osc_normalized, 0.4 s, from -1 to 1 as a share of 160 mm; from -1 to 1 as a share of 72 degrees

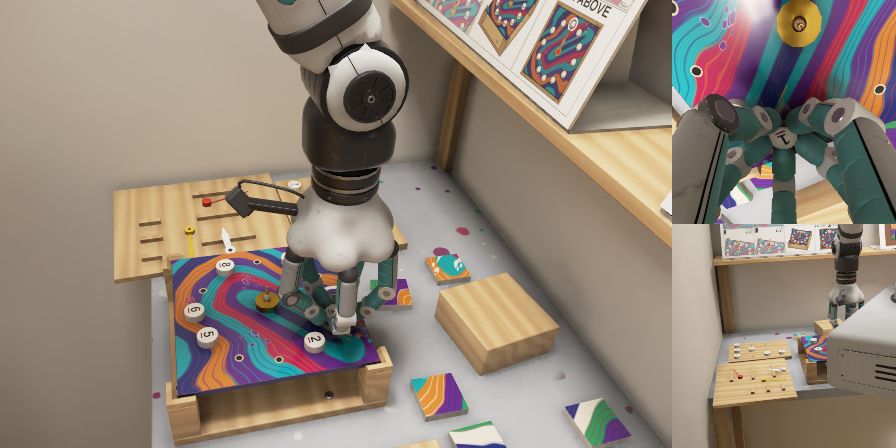R 353 -370 87, 0 0 -100, 73 -69 0, 18, tips 0 -18 145, 16 -6 145, 10 13 144, -10 13 145, -16 -5 145. Base. Camera -54 -497 510, 77 25 -59, 35 -94 5

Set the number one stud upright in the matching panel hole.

[0.002, -0.001, -0.012, -0.002, -0.002, -0.007, 0.81, 0.000, 0.000, 0.000, 0.000, 0.000, 0.000, 0.000, 0.000, 0.000, 0.000, 0.000, 0.000, 0.000, 0.000, 0.000, 0.000, 0.000, 0.000]
